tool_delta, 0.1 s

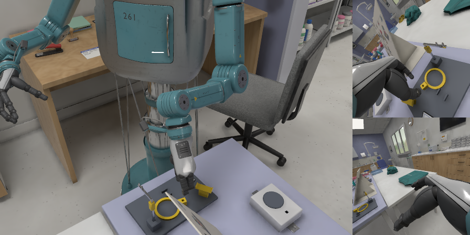R -439 569 764, 73 57 -37, -41 -6 -91, 96, tips 15 -12 123, 21 106 124, 4 106 125. L 8 687 565, 0 100 3, -31 -3 95, 20, tips 15 -22 124, 16 -69 125, 6 -44 74. Base. Camera 1594, -1 63 78, 100 1 0

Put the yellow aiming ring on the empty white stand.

R500500500500500500500 L507495530502485495504t500502500i500495501m500500500 B500500500
